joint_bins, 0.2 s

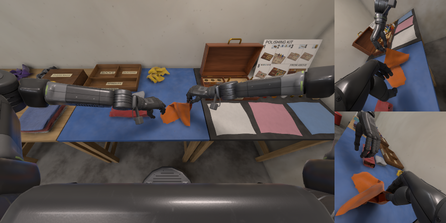R joints 105 44 -137 102 24 4 66, 490 -130 126, 16 23 -96, 52 80 28, 0, tips 14 40 125, 19 52 126, 4 49 126, -13 47 122, -28 49 109. L joints 93 43 -118 118 50 -25 38, 402 50 121, 8 -12 -99, -49 86 -14, 36, tips 15 -22 124, 21 -72 126, 4 -72 125, -13 -73 122, -27 -75 109. Torso joints 362. Base. Head 0 54. Camera 68 0 624, 58 0 -82, 0 -100 0

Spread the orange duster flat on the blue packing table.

140 110 108 112 125 159 132 2 128 128 128 128 128 128 128 128 128 128 128 128 128 128 128 140 111 114 120 153 140 107 94 128 128 128 128 128 128 128 128 128 128 128 128 128 128 128 128 128 128 128 128 128
